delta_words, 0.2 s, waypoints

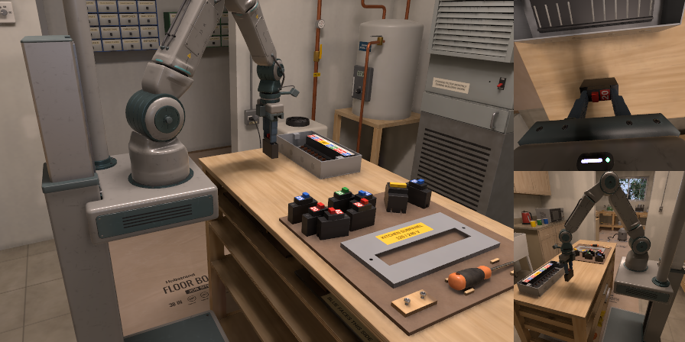R 44 404 1299, 1 100 1, 41 1 -91, 41. Base. Camera 521, 0 38 93, 100 0 0

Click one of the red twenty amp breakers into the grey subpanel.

R right 14 up 36 away 22 cw 11 close 10 B500500500
